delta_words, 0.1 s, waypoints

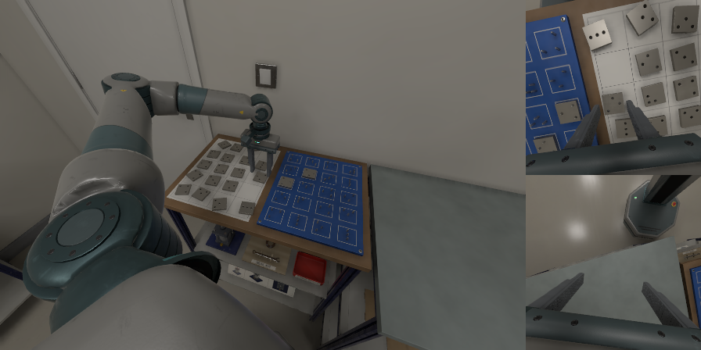R 570 327 16, 0 100 0, -72 0 69, 128. L -10 536 568, 0 100 0, -93 0 36, 58. Base. Head 44 44. Camera 578, 0 70 71, 100 0 0

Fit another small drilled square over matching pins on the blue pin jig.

R right 0 tipaway 0 L down 26 tipaway 0 B500500500 E499500
